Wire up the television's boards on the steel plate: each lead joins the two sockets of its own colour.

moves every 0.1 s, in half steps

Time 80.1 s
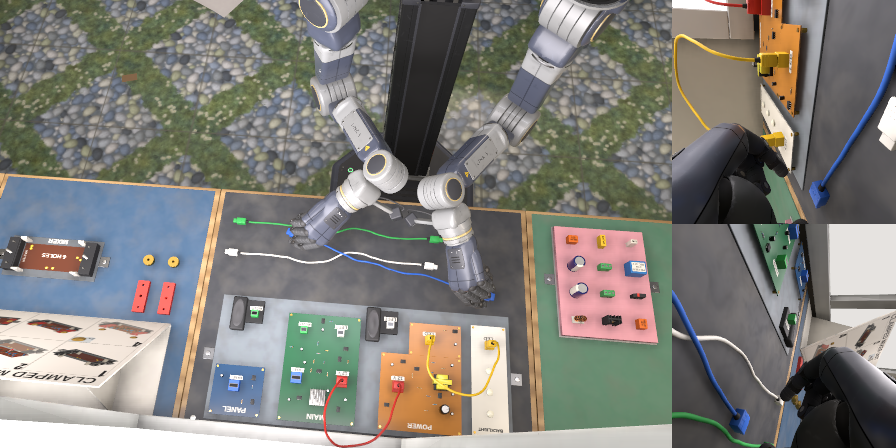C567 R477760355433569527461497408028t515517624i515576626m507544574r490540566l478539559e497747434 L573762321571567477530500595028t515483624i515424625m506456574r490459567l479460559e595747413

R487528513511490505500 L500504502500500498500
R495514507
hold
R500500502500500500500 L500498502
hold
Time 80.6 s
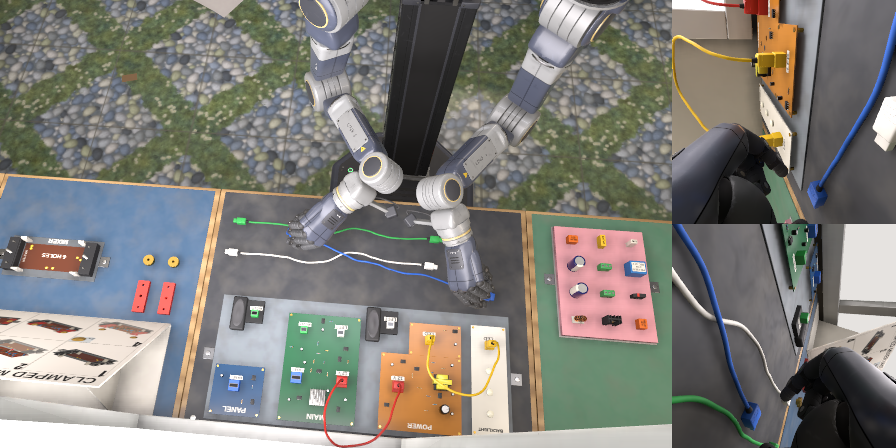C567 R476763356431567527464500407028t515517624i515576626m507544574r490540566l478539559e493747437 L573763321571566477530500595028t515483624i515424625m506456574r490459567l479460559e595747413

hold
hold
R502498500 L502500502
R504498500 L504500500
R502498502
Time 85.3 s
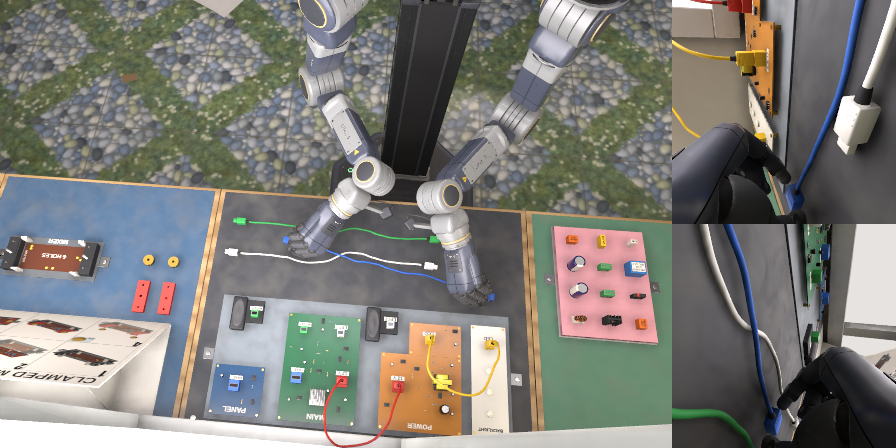C567 R475769352427566518476500403016t515524624i515566626m507544574r490540566l478539559e490746440 L573769321571567478530500595015t515475624i516432626m506456574r490459567l479460559e597747414

R500504502t500504500i500494500 L500506502t500496500i500505500
Rt500504500i501494500 Lt500496500i500506500
Rt500504500i501493500 Lt500496500i500506500
Rt500504500i501493500 Lt500496500i500507500
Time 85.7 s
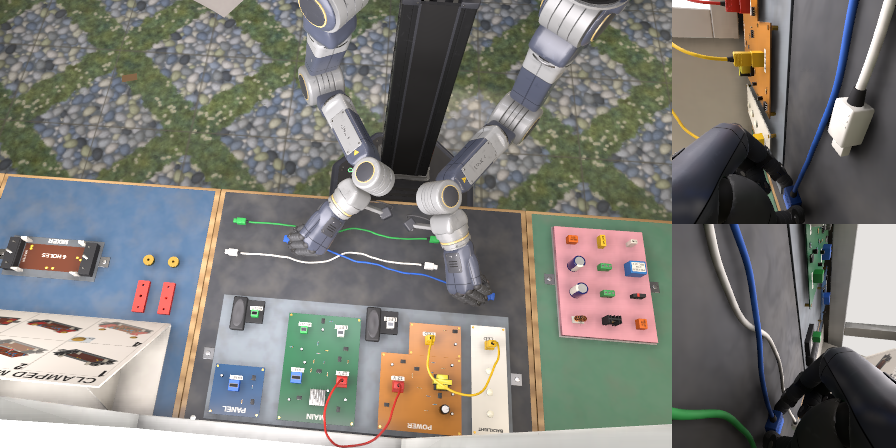C567 R475770352427567517476500403008t515528624i516560626m507544574r490540566l478539559e490746440 L573770321571567477530500595008t515470625i515438626m506456574r490459567l479460559e597747414

Rt500502499i500495498 Lt500495500
Rt501508498i502490496m500500498r500500498l501501499 Lt500496499i501506498r500500499
Rt502515496i503486494m500500497r500500497l501500497 Lt501490497i502511496m500500497r500500497l500500498
Rt502517495i503485494m500500497l501501497 Lt502486495i503515494
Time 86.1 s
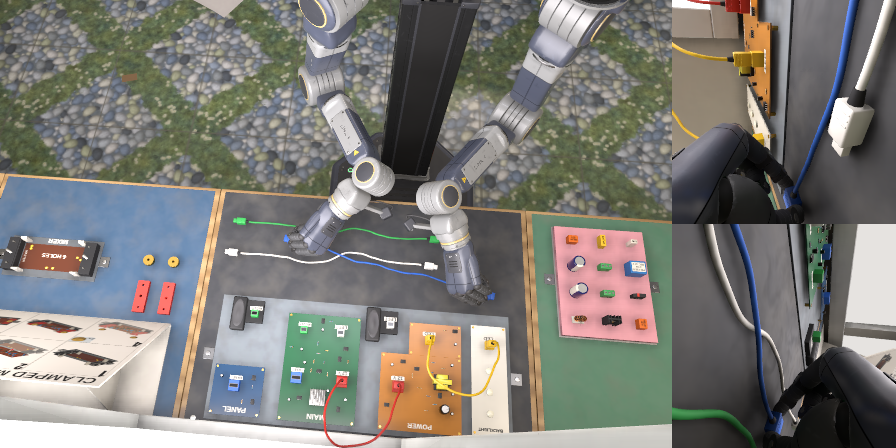C567 R474769352427567517476500403007t515528624i517557625m507544572r490540564l479539557e490746440 L573770321571567477530500595006t515470625i516440626m506456573r490459565l479460558e597747414

Rt501518495m500500497r500500497 L502498502t501491497i502509497m500500497r500500497l501500497
R502494500i502485494m500500497r500500497l501500498 L502494502t501493498i501507497m500500497r500500497
R502486500t502517495i502484494m500500497l500500498 L500486502m500500497r500500497l501499498
R500474502m500500497r500500497l500500498 L500474500m500500497r500500497l500500498
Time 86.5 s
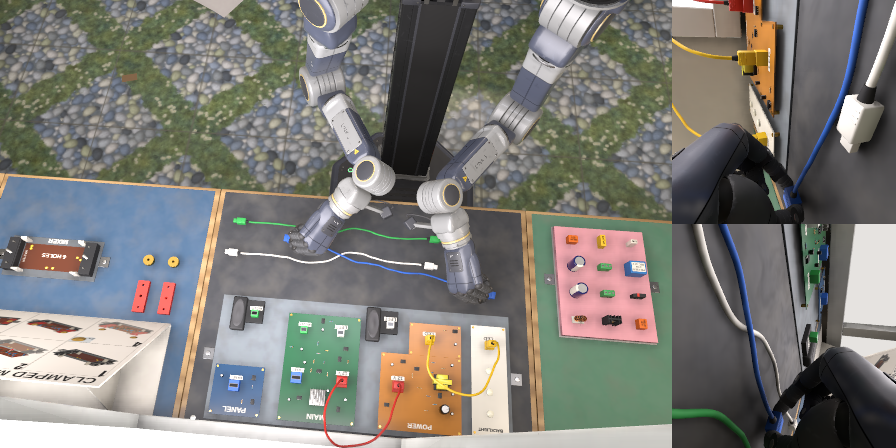C567 R475767351427567517476500403007t515529624i516557626m507544568r490540561l479540555e490746440 L573768321571567478530500595007t515470624i516440625m506456569r490459561l479460555e597747414

R500470502 L500470500i501507498m500500497r500500497l500500498
R500480502m500500497r500501497l500501498 L500480502m500500497l500500498
L500492502
Rm500500497l500501498 Lm500500497r500499498l500499499
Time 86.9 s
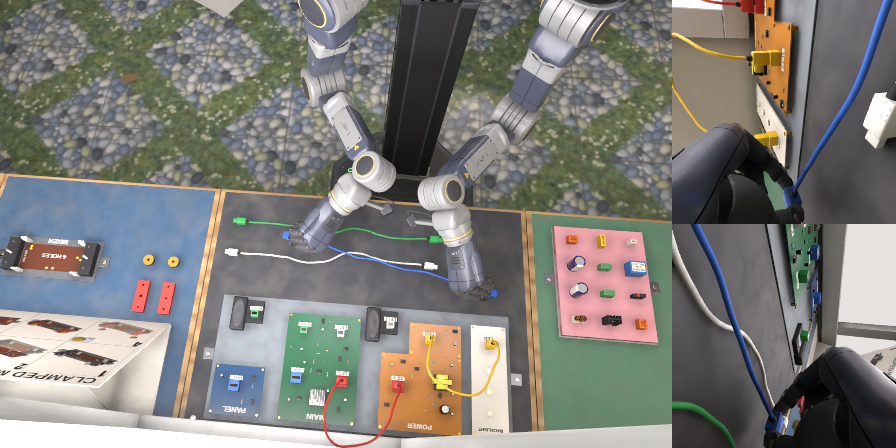C567 R475764352428567517476500403007t515529624i516558626m507544565r490541558l479541552e491746439 L573764321571567478530500595007t515470624i516440625m506456566r490460559l479460553e596747414

Rr499501498
hold
R500496502m500501499r500501499l500501499 L502496502
R500482502 L502488504
R500464502t503516495r500502499 L501478508
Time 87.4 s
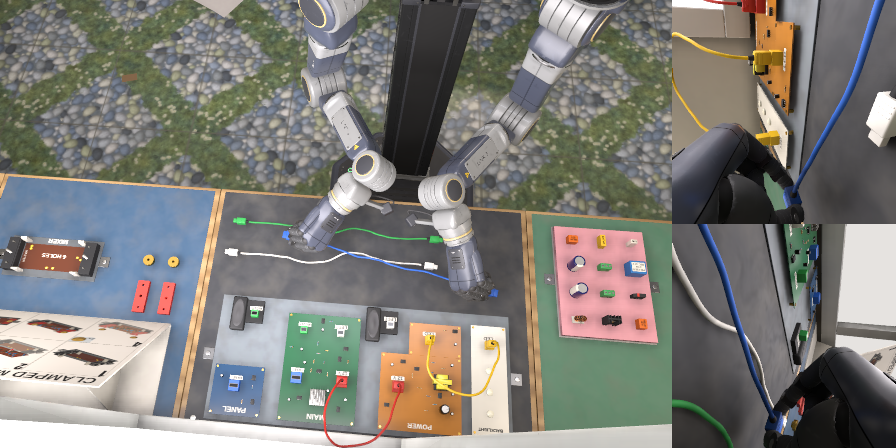C567 R474763352427567517477500403007t515529624i516558626m507545563r490542556l478542551e492747439 L574763321571567478530500595007t515470624i516440625m506456564r490459558l478459553e596747413

R502442502 L501462514
R502428502 L502450518
R500438502 L502444520
R500456502 L502446518
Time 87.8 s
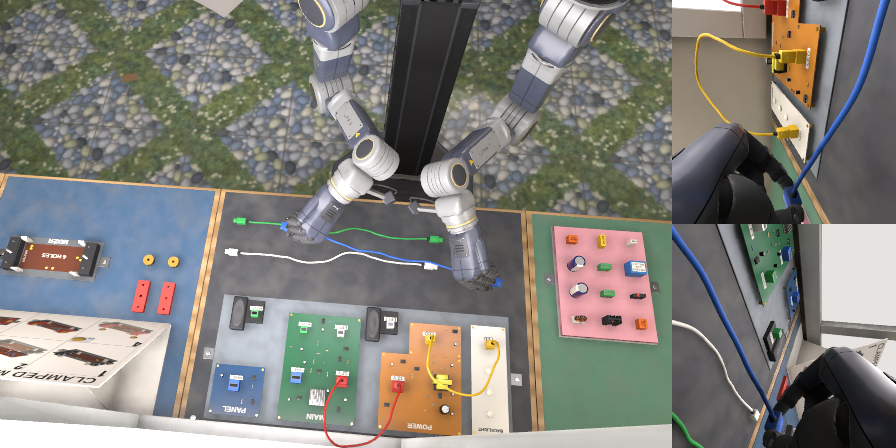C567 R475749352428567517477500403007t516529624i516558626m507545563r490543556l478542551e496747435 L574753325570567477530500595007t515470624i516440625m506456564r490459558l478459553e595747413

R500476502 L501458514
L501472510
L503486506
hold
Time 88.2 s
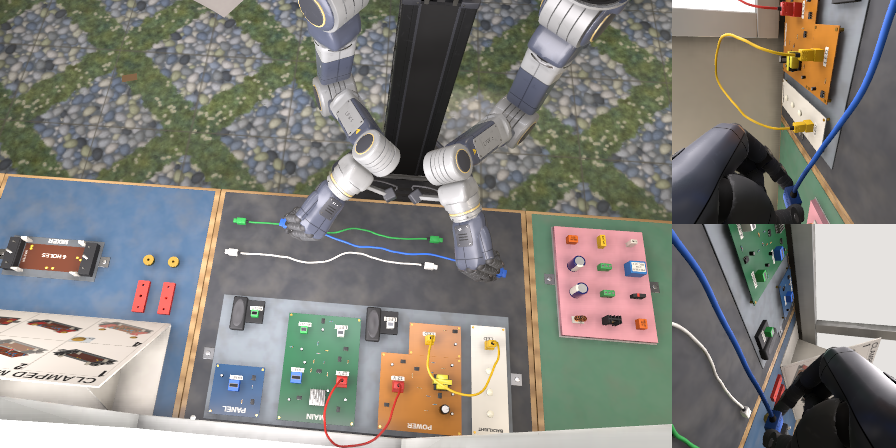C567 R475746352428567518476500403007t516529624i516558626m507545563r490543556l478542551e498747433 L574747327570567477530500595007t515470624i516440625m506456564r490459558l478459553e594746412

hold
L500500502
B500499500
B502494500
B505483500
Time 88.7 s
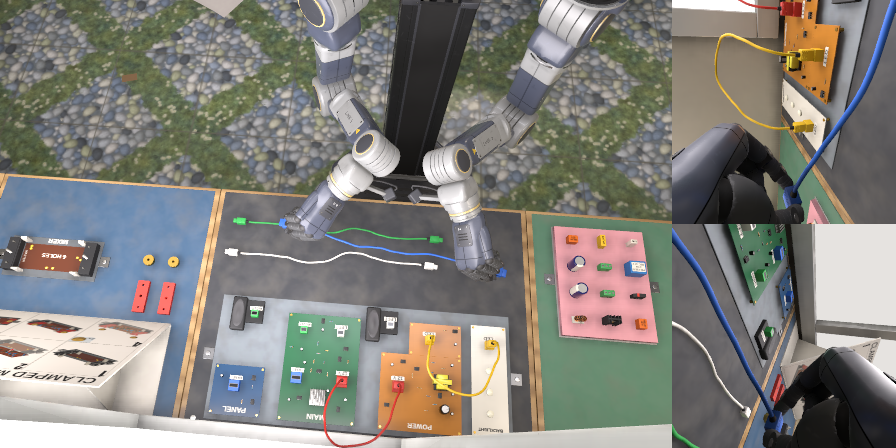C567 R474746352427566517476500403007t516529624i516558626m507545563r490543556l478542551e497747433 L573747327570567478530500595007t515470624i516440625m506456564r490459558l478459553e593746411

B509470500
B512459500
B515451500
B517445500
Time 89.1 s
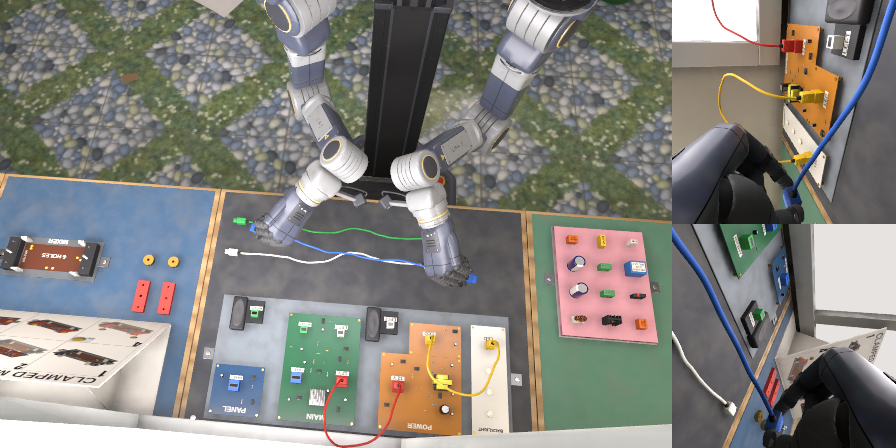C567 R456747348427566518476500403007t516529624i516558626m507545563r490543556l478542551e479747430 L556747323571567478530500595007t515470624i516440625m506456564r490459558l478459553e576746408

B518442500
B518441500
B517443500
B516447500
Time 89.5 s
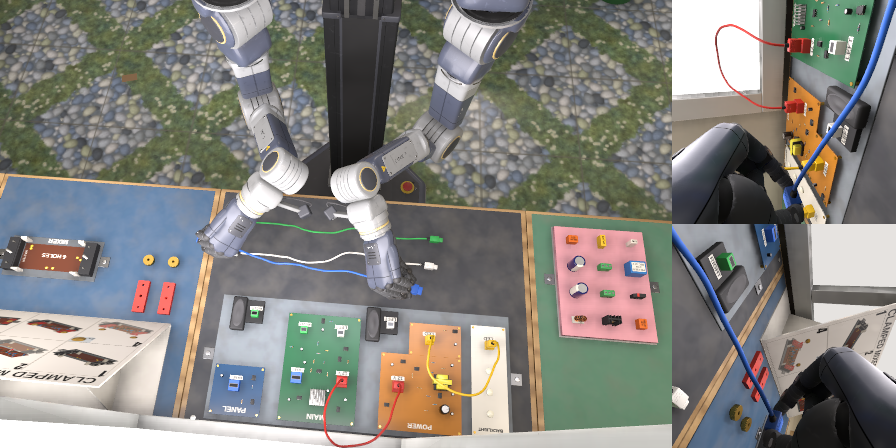C567 R429747343428567518476500403007t516529624i516558626m507545563r490543556l478542551e453747424 L529747318571567478530500595007t515470624i516440625m506456564r490459558l478459553e549746403

B514453500
B512462500
B508473500
B505484500
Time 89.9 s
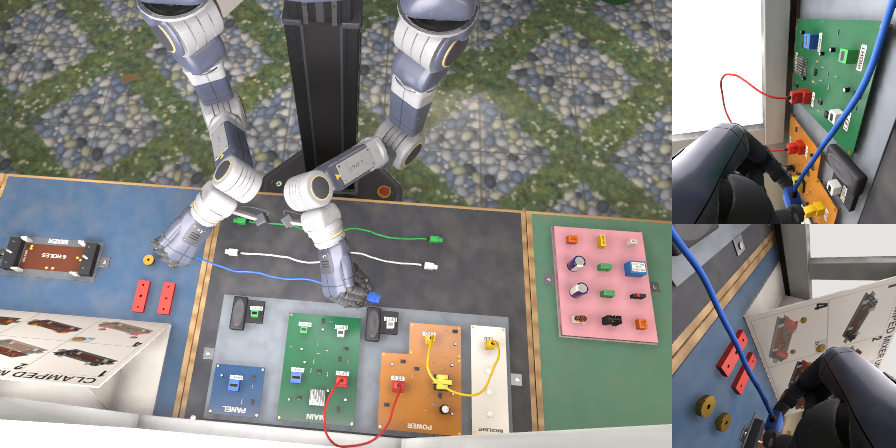C567 R411747339428567518476500403007t516529624i516558626m507545563r490543556l478542551e435747421 L510747314571567478530500595007t515470624i516440625m506456564r490459558l478459553e531746399

hold
hold
hold
hold
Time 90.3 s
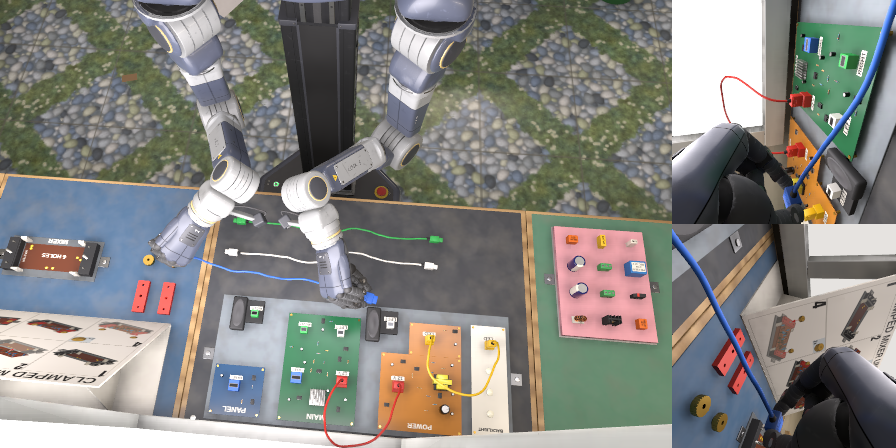C567 R411746339427566517477500403007t516529624i516558626m507545563r490543556l478542551e433747421 L510747314571567478530500595007t515470624i516440625m506456564r490459558l478459553e530747399

L496498500
hold
hold
hold
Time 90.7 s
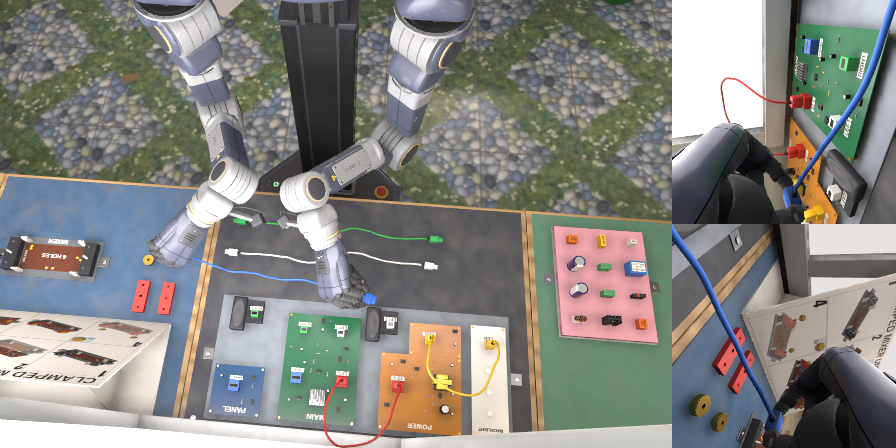C567 R410747339428567518476500403007t516529624i516558626m507545563r490543556l478542551e433747421 L509747314571567478530500595007t515470624i516440625m506456564r490459558l478459553e530746399

R504486498496504498500 L502484500500500504500
R507472491491508495500 L502470500503498510500
R512466483485512489500 L502464496506494520500
R518468476480516486500 L501464494509494525500
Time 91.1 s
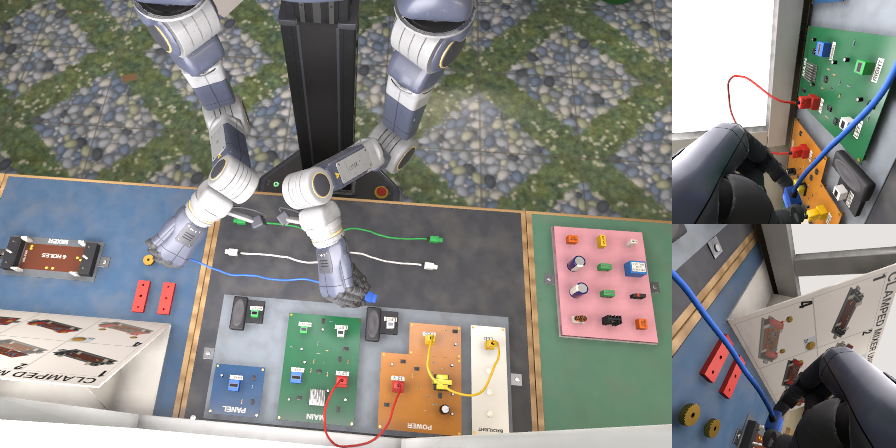C567 R412742337432571517471495404007t516529624i516558626m507545563r490543556l478542551e438747416 L510742313565573481528500596007t515470624i516440625m506456564r490459558l478459553e527746396

R521482474476518484500 L501476492511494529500
R525494471474520482500 L503490490511492533500
R527502471474520482500 L503498490512490535500
R525504471476520482500 L503500492512492535500
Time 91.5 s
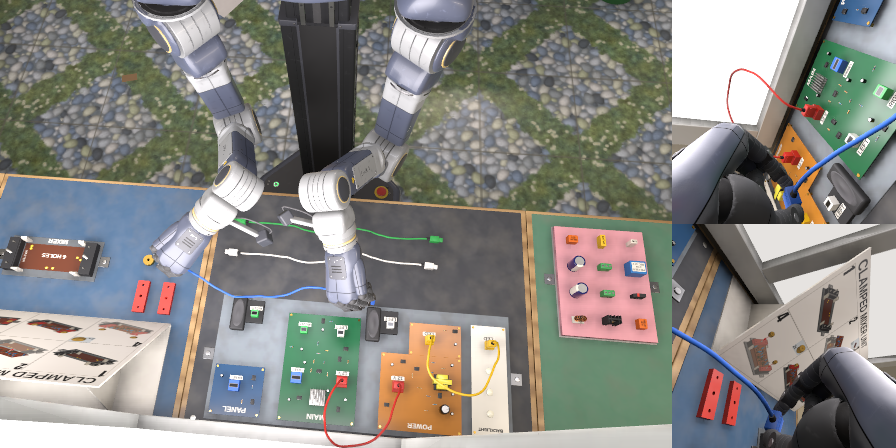C567 R418741330444582512455482412007t516529624i516558626m507545563r490543556l478542551e444746410 L509739311546588491522498597007t515470624i516440625m506456564r490459558l478459553e522744390

R525504471474520482500 L503502492511492533500
R525506471474520482500 L503502490511492533500
R527506471474520482500 L503502490512492535500
R525506471474520482500 L503502492512492535500
